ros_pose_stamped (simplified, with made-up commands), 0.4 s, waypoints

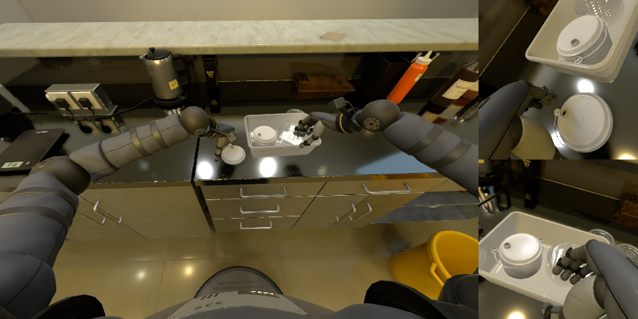R 541 -227 108, -1 47 -88, 100 4 1, 41, tips 15 19 124, 21 75 125, 4 75 125, -12 76 122, -27 78 109. L 569 30 40, 1 0 -100, -85 53 -1, 96, tips 15 12 123, 21 -106 124, 4 -106 125, -13 -107 122, -28 -104 102. Camera 126 -3 519, 63 -2 -78, -4 -100 0
right_pose: {position: {x: 0.5410, y: -0.2267, z: 0.1076}, orientation: {x: -0.671, y: -0.701, z: -0.170, w: 0.171}}
right_gripper: {position: 0.0413}
right_thumb: {thumb_x: 0.0150, thumb_y: 0.0187, thumb_z: 0.1243}
right_index: {index_x: 0.0210, index_y: 0.0749, index_z: 0.1254}
right_middle: {middle_x: 0.0040, middle_y: 0.0750, middle_z: 0.1254}
right_ring: {ring_x: -0.0124, ring_y: 0.0760, ring_z: 0.1218}
right_little: {little_x: -0.0275, little_y: 0.0778, little_z: 0.1095}
left_pose: {position: {x: 0.5685, y: 0.0300, z: 0.0398}, orientation: {x: -0.484, y: 0.875, z: -0.003, w: 0.004}}
left_gripper: {position: 0.0960}
left_thumb: {thumb_x: 0.0151, thumb_y: 0.0120, thumb_z: 0.1231}
left_index: {index_x: 0.0211, index_y: -0.1057, index_z: 0.1242}
left_middle: {middle_x: 0.0040, middle_y: -0.1062, middle_z: 0.1253}
left_ring: {ring_x: -0.0125, ring_y: -0.1069, ring_z: 0.1215}
left_little: {little_x: -0.0281, little_y: -0.1044, little_z: 0.1022}

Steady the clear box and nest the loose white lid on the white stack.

right_pose: {position: {x: 0.5422, y: -0.2240, z: 0.0812}, orientation: {x: -0.671, y: -0.701, z: -0.170, w: 0.171}}
right_gripper: {position: 0.0262}
right_thumb: {thumb_x: 0.0151, thumb_y: 0.0262, thumb_z: 0.1243}
right_index: {index_x: 0.0210, index_y: 0.0662, index_z: 0.1255}
right_middle: {middle_x: 0.0040, middle_y: 0.0662, middle_z: 0.1254}
right_ring: {ring_x: -0.0124, ring_y: 0.0668, ring_z: 0.1218}
right_little: {little_x: -0.0275, little_y: 0.0709, little_z: 0.1095}
left_pose: {position: {x: 0.5648, y: 0.0079, z: 0.0302}, orientation: {x: -0.484, y: 0.875, z: -0.003, w: 0.004}}
